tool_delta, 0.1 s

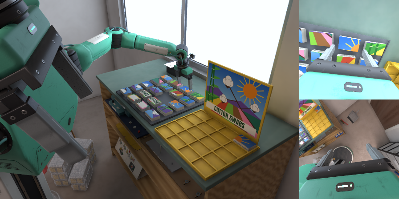R -95 153 226, 37 92 13, 15 8 -98, 110. L 180 611 1178, 14 99 9, 54 0 -84, 90. Base. Camera 673, -2 51 86, 100 5 0

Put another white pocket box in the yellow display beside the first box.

R500500500500500500500 L498499516 B500500500
